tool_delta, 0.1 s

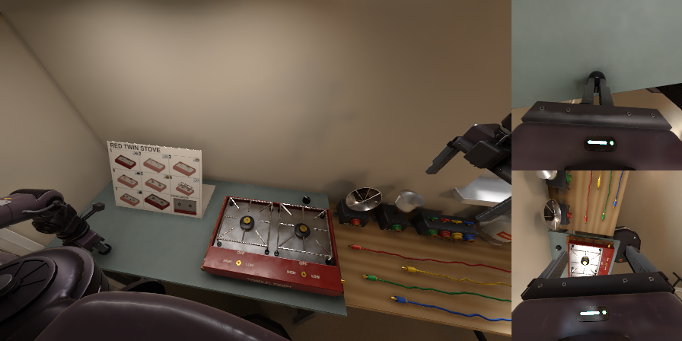R 412 278 224, 0 100 0, 8 0 -100, 110. L -565 652 255, 0 100 0, 91 0 -42, 9. Base. Camera 695, 0 70 71, 100 0 0

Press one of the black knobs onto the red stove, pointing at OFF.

R500500500500500500500 L509531462500500517492 B500500500
